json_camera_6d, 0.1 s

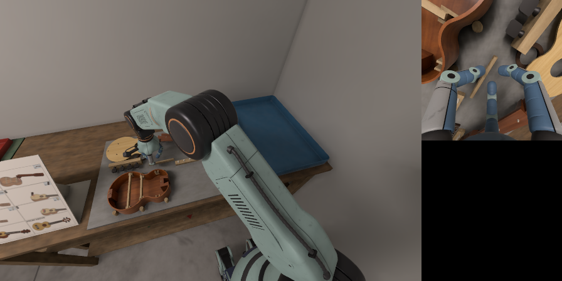R -271 85 726, -9 65 75, -27 -74 61, 26, tips 0 -21 147, 18 11 147, -18 11 146. Base. Camera 667, 0 -64 -77
{"arm": {"position": [-0.271, 0.085, 0.726], "rotation": [-0.960, 0.145, -0.240, -0.266, -0.743, 0.615], "gripper": 0.026, "thumb": [0.000, -0.021, 0.147], "index": [0.018, 0.011, 0.147], "middle": [-0.018, 0.011, 0.146]}, "base": [0.000, 0.000, 0.000]}

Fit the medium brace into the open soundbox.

{"arm": {"position": [-0.271, 0.088, 0.729], "rotation": [-0.960, 0.147, -0.238, -0.266, -0.748, 0.608], "gripper": 0.027, "thumb": [0.000, -0.021, 0.146], "index": [0.018, 0.011, 0.146], "middle": [-0.018, 0.011, 0.146]}, "base": [0.000, 0.000, 0.000]}
